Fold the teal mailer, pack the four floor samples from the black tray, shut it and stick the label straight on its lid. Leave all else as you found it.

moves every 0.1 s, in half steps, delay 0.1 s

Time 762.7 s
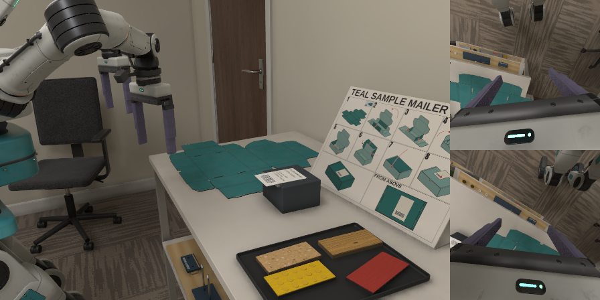C519 R449579489500600500431500572128e437498416 L408566558500600500430500572128e343512593

hold
R500494500 L500494500
R500480500e500482500 L500480500e500482500
R500464500e500464500 L500464500e500464500
R500456500e500456500 L500456500e500456500
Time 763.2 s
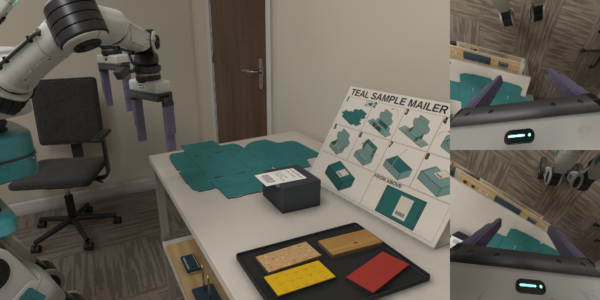C519 R449575489500600500431500572128e437494416 L408562558500600500430500572128e343507593

R500460500e500458500 L500460500e500458500
R500468500e502462501 L500468500e499464502
R500484500 L500484500
L500496500
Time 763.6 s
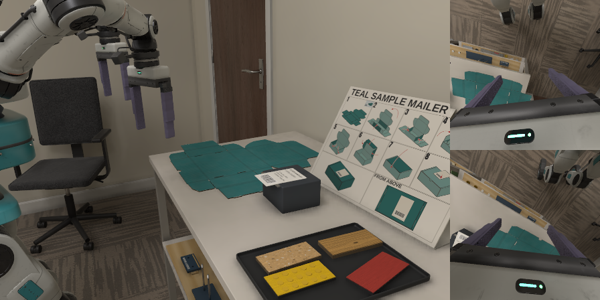C519 R449568489500600500431500572128e437488416 L408555558500600500431500572128e343501593

hold
R500498500
hold
hold
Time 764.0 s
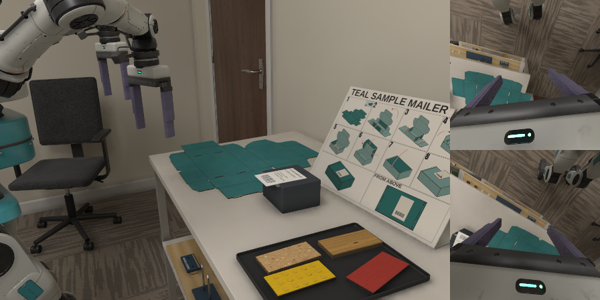C519 R449568489500600500431500572128e437487416 L408555558500600500430500572128e343500593

B500500494
B500500482
R501500498 L501500498 B500500467
B500500453
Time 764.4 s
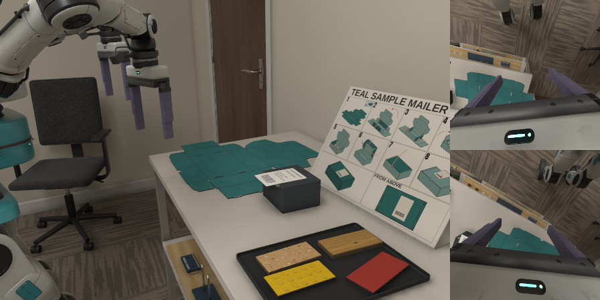C519 R449568485500600500433500575128e435487414 L410555555500600499433500574128e345500593

R501500496 B500500442
L501500498 B500500434
B500500430
B500500429
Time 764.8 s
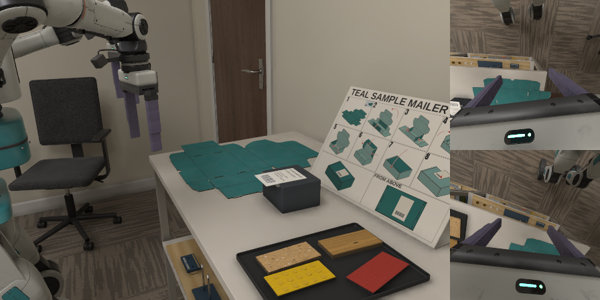C519 R447568461500600500448500585128e422488395 L422555538500600500448500585128e363500587

B500500431
B500500437
B500500447
B500500459
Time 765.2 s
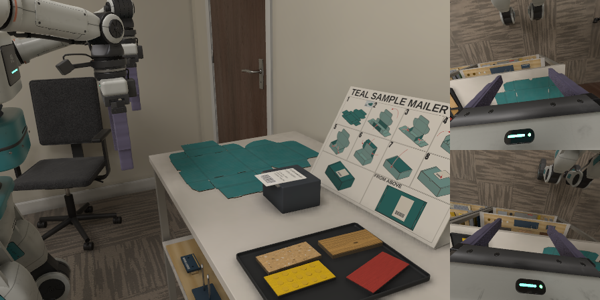C519 R439568435500600500468500595128e396488374 L431555515499600500468500595128e387500575

R500500502 L500500502 B500500472
B500500487
R501500504 L501500504 B506500500
B520500508
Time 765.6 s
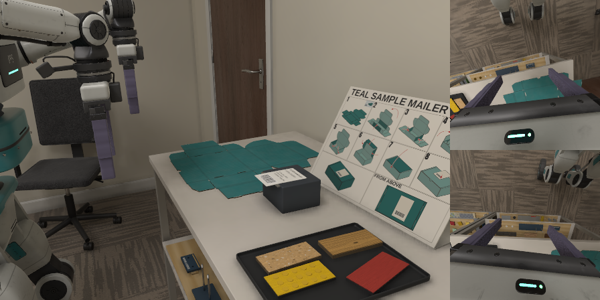C519 R437568430500600500473500596128e392487371 L432555510500600500472500596128e392500572

B535500514
L506504501 B547501518
B554501520
B555501520
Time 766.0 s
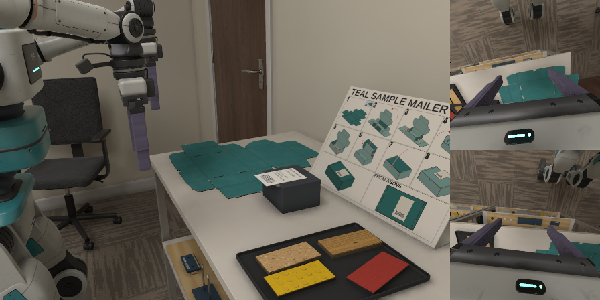C519 R458568441500600500468500595128e416487381 L449555521500600500468500595128e405500581

B551501519
B541501516
B527500511
B511500505
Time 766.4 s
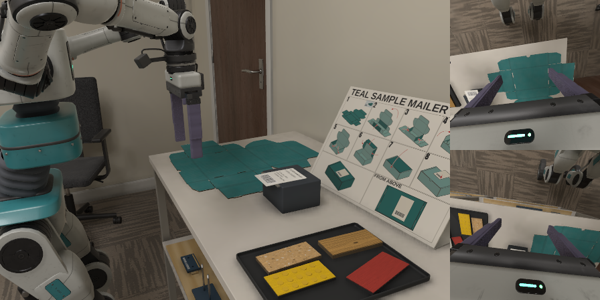C519 R478568454499600499463500593128e438487391 L466555533499600499463500593128e418500590

hold
hold
hold
hold
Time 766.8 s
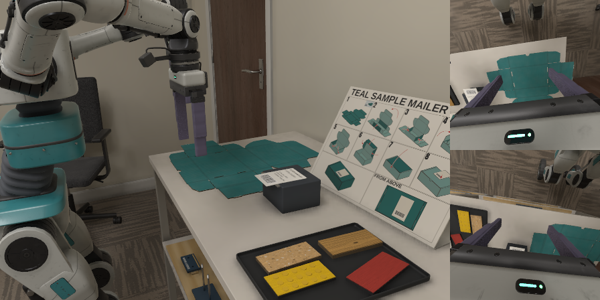C519 R477568454500600500463500593128e438487391 L465555533500600500463500593128e418500590

hold
hold
E501500
E517500
E544501
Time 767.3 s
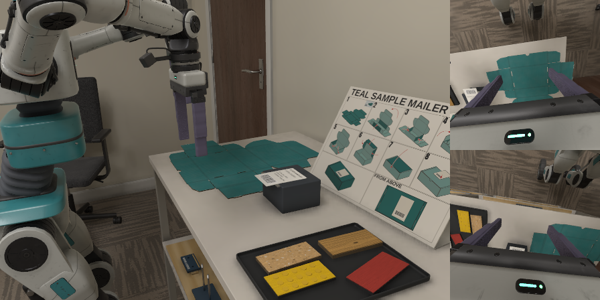C519 R478568454500600500463500593128e439487391 L465555533500600500463500593128e418500590

E572502
E586503
E577503
E550502
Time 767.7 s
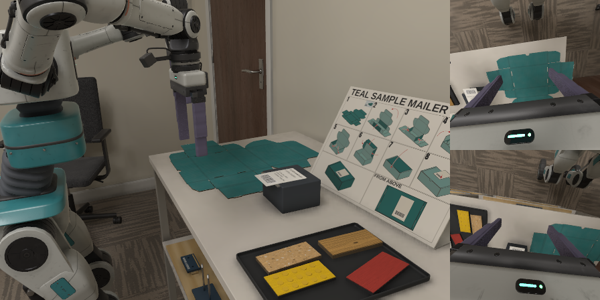C519 R478568454500600500463500593128e439487391 L465555533500600500463500593128e418500590

hold
hold
hold
hold
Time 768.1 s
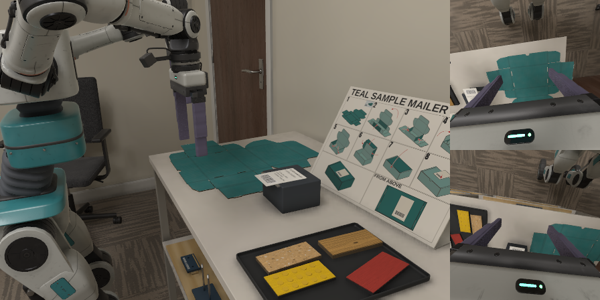C519 R478568454500600500463500593128e439487391 L465555533500600500463500593128e418500590

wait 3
L499502497497498501500
L497504490495496502500
L494506483490494504500
L490506472483490506500e499508508
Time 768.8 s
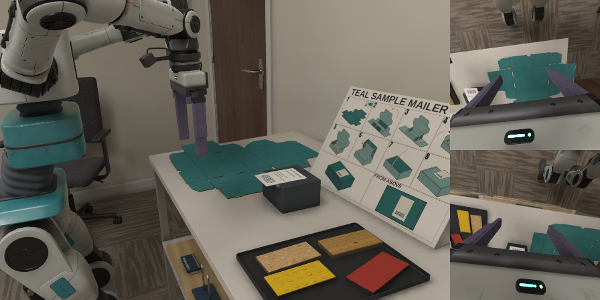C519 R478568454500600500463500593128e439487391 L464556531498600496460503592128e419502591

L487508463477484510500e498510510
L484506455473480515500e498514510
L483502446467476517500e497518514
L483496439462470519500e494520519
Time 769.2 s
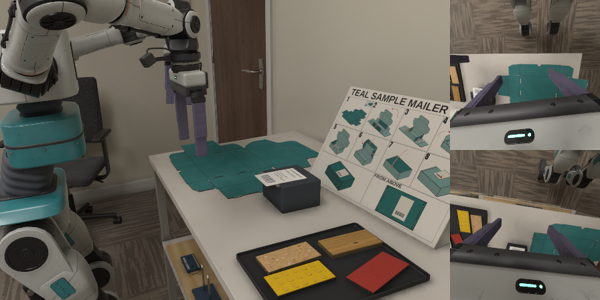C519 R478568454500600500463500593128e439487391 L461557521490596475446517583128e418504593

L484488433457466526500e494528521
L487476430455462532500e494530519
L492464428450456538500e494534521
L502450430448450544500e490534524
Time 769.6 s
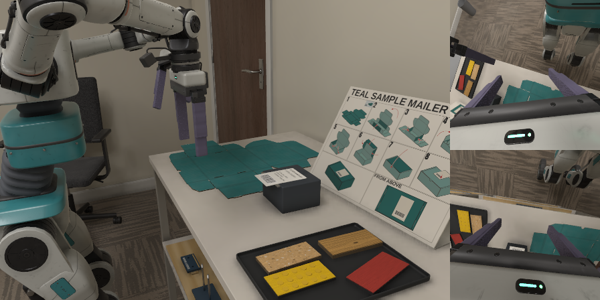C519 R478568454500600500463500593128e439487391 L458552506483578440420524555128e417511598

L514436439445448551500e488534525
L528424451444444559500e484542528
L548416467443442568500e484544528
L567414488440440575500e480542529
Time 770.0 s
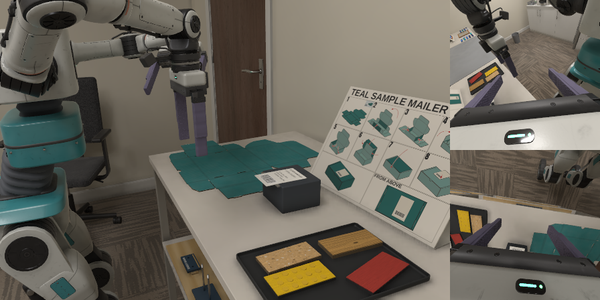C519 R478568454500600500463500593128e439487391 L463538496487545412401503516128e415516602

L590418512437440583500e476548529
L608428541435440588500e474550528
L624448571434440596500e472552528
L637474600430442601500e471552525
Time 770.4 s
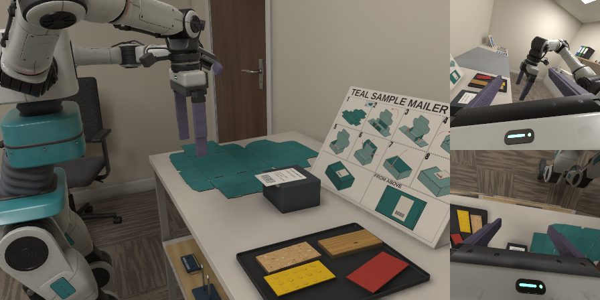C519 R478568454500600500463500593128e439487391 L487521503523496403428432486128e409528609

L640508625425444606500e469546524
L635550648424446610500e464546525
L620590662422446609500e461548523
L585600627445448584500e470538516
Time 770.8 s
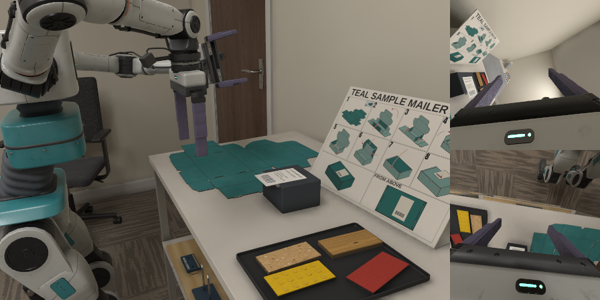C519 R478568454500600500463500593128e439487391 L513527530564484425492401515128e404535613

L540568535506462533500e490512504
L508528464557476493500e511488494
L493504448575482478500e519478490
L490514470568482491500e516478491
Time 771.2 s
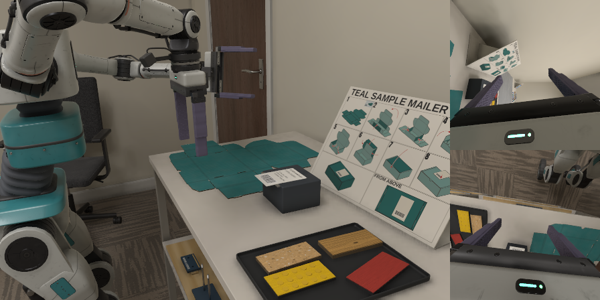C519 R478568454500600500463500593128e439487391 L521539535583502445506400506128e401538614

L512542539523466529500e512472496
L527576605473446562500e507462503
L518596634451432575500e501456509
L492596634449428574500e499458508
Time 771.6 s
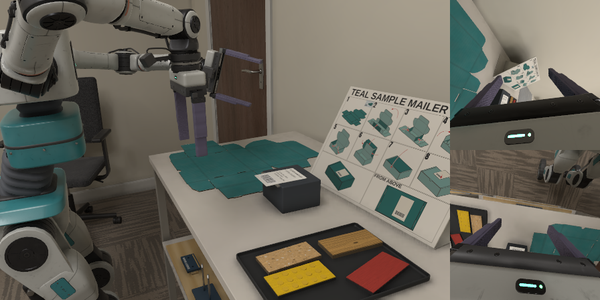C519 R478568454500600500463500593128e439487391 L523554551589537475541410512128e404530614

L466588622454426568500e497460507
L452576610455426559500e498464506
L448562593454428551500e499472504
L444550581457430543500e499472504
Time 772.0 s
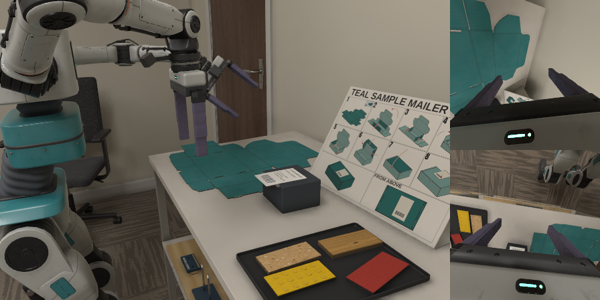C519 R478568454500600500463500593128e439487391 L514570575571570500552448567128e403523616

L440544569461430538500e498474506
Re500502500 L438532559467434534500e497476503
Re500500500 L438524548470438531500e497478503
L439518538474442528500e500480500
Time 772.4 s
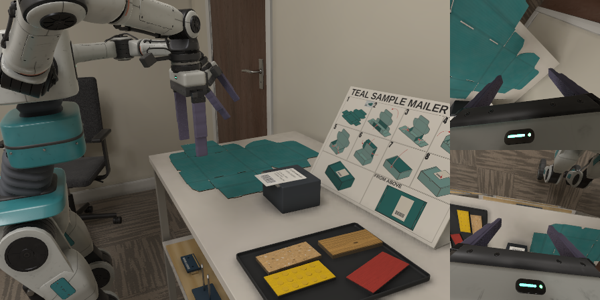C519 R478568454500600500463500593128e439487391 L502577587551586508524477594128e402519617

L442514531478448528500e495482502
L447508524481454525500e495484502
L454504518484458519500e497484501
L458504513486464518500e497492501
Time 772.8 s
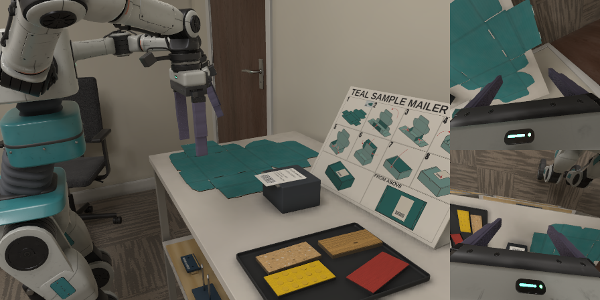C519 R478568454500600500463500593128e439487391 L490580593530595508488495599128e401515617

L466500510490472515500e497494501
L474498507493478512500e501488498
L479498504496482509500e501492498
L486498503498488506500
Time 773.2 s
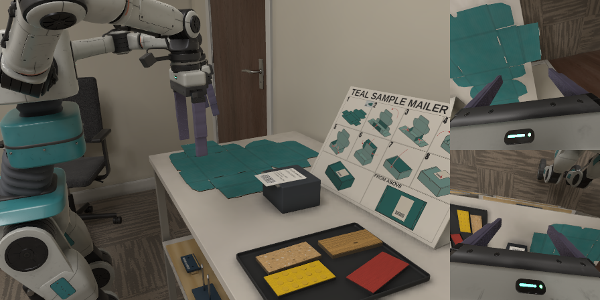C519 R478568454500600500463500593128e439487391 L483580595518598506468500595128e400512618

L493500501
L497500501499500502500
hold
hold
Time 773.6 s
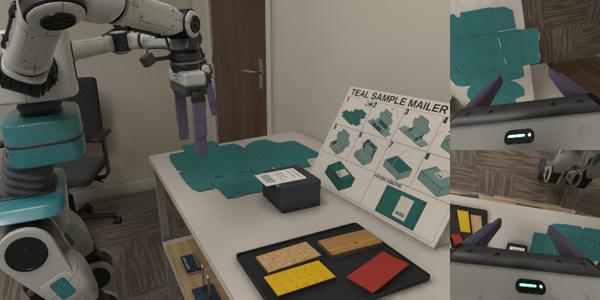C519 R478568454500600500463500593128e439487391 L481580596516598506465500594128e400512618

hold
hold
R499500504502504501500
R496502509507510503500
R494502515514516503500e491506490
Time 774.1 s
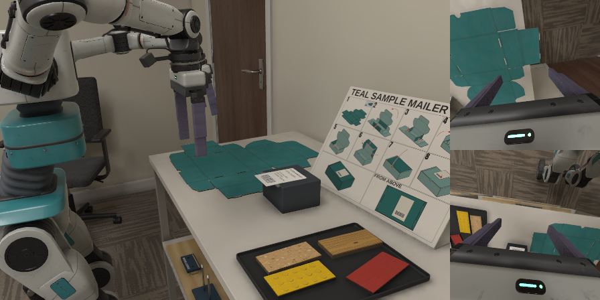C519 R477568455499600502467498594128e438488391 L481580596516599506465500594128e400512618

R493502523519522506500e487508484
R489500532526530510500e484512481
R491498539532538513500e481518477
R493492549537546515500e478524474
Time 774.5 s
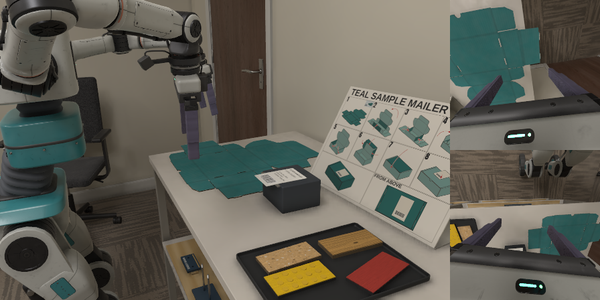C519 R476568460496598518485481597128e436489388 L481580596516598506465500594128e400512618

R497484557541552521500e480530475
R502476565546556525500e480534475
R509466570552562532500e477540471
R519452572558566538500e479548472
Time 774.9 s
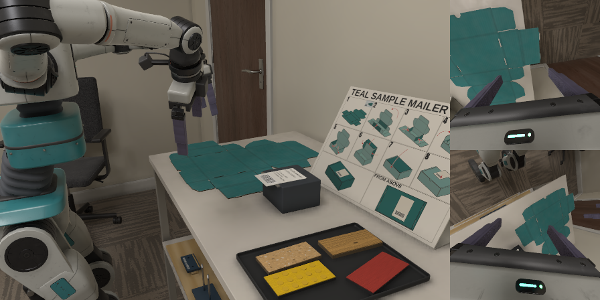C519 R475564473495586551529452583128e432495383 L481580596516599506465500594128e400512618

R532440571561570546500e482556476
R542432566565570554500e485562479
R554426560567570563500
R566422550572568574500
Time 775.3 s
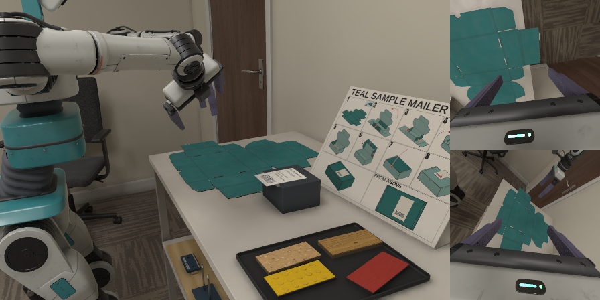C519 R485548490508547588585451518128e427510377 L481580596516599506465500594128e400512618

R580424538574566583500
R592430528579564594500e512582503
R601438517582560602500e519576512
R605446507581554604500e527562519
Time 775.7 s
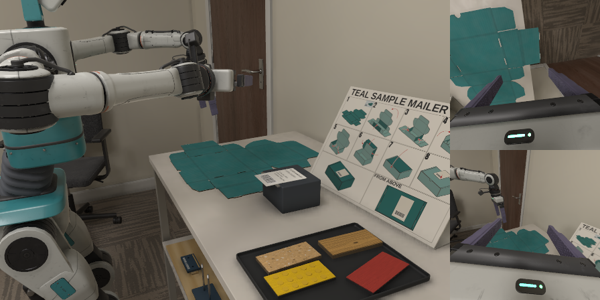C519 R504533496536507593590526464128e430525377 L481580596516598506465500594128e400512618

R602466498579548605500
R595488495575544608500
R581514496575540609500
R562538506572538611500e539540537
